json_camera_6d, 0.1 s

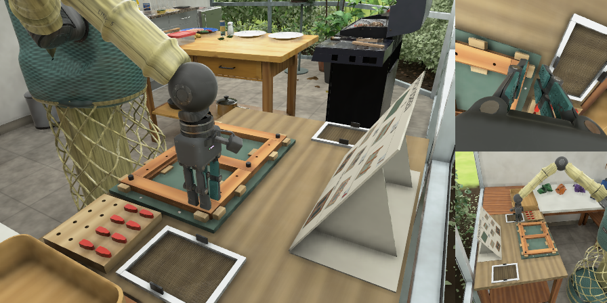R -49 90 700, 5 88 48, -51 43 -74, 25. Base. Camera 493, -5 -88 -48
{"arm": {"position": [-0.049, 0.090, 0.700], "rotation": [0.856, 0.208, -0.472, -0.514, 0.435, -0.740], "gripper": 0.025}, "base": [0.000, 0.000, 0.000]}

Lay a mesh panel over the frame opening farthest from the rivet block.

{"arm": {"position": [-0.053, 0.113, 0.666], "rotation": [0.856, 0.210, -0.472, -0.515, 0.434, -0.739], "gripper": 0.025}, "base": [0.000, 0.000, 0.000]}
